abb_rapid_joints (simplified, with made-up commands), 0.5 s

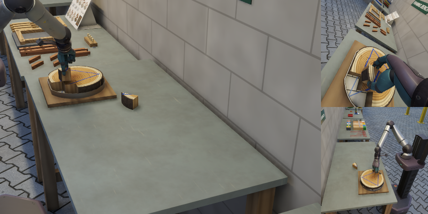R joints 61 55 64 121 -28 23 -57, 432 53 127, 1 1 -100, 38 93 1, 41, tips 16 18 124, 24 74 125, 7 74 125, -10 43 56, -22 41 51. Torso joints 770. Base. Camera -149 -1881 892, 44 78 -44, 87 -49 1
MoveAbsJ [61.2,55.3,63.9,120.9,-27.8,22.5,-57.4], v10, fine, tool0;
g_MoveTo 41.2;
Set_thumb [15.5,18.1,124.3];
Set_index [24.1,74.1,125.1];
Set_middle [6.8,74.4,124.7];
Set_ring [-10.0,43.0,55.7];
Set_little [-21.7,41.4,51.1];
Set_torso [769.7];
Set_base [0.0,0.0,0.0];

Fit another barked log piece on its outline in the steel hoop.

MoveAbsJ [71.1,60.6,69.5,123.4,-31.0,34.8,-69.3], v150, fine, tool0;
g_MoveTo 26.4;
Set_thumb [17.2,44.3,117.9];
Set_index [22.7,60.9,122.3];
Set_middle [6.2,62.0,120.9];
Set_ring [-10.3,42.5,55.8];
Set_little [-21.1,40.9,51.6];
